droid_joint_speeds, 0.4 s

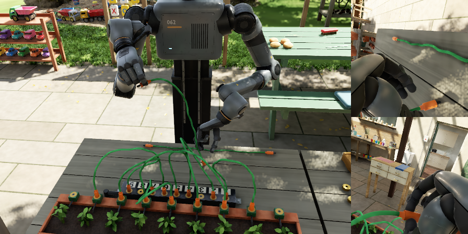R joints 28 13 -9 132 21 -92 37, 562 -102 458, 29 44 -85, 94 4 34, 0, tips 16 34 107, 25 56 108, 6 45 64, -14 43 56. L joints -12 33 -31 128 46 -64 -90, 391 88 82, 53 -11 -84, 39 91 12, 31, tips 17 -23 124, 26 -70 125, 6 -70 124, -13 -40 67. Torso joints 755. Base. Camera 1343 85 879, -82 -10 -56, -10 99 -4

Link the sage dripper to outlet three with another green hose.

[-0.01, 0.00, 0.00, 0.01, 0.00, 0.00, 0.00, 1.00, 0.000, 0.000, 0.000, 0.000, 0.000, 0.000, 0.000, 0.000, 0.000, 0.000, 0.000, 0.000, 0.15, -0.09, -0.06, -0.30, 0.08, 0.07, -0.03, 0.69, 0.000, 0.000, 0.000, 0.000, 0.000, 0.000, 0.000, 0.000, 0.000, 0.000, 0.000, 0.000, 0.000, 0.000, 0.000, 0.000]
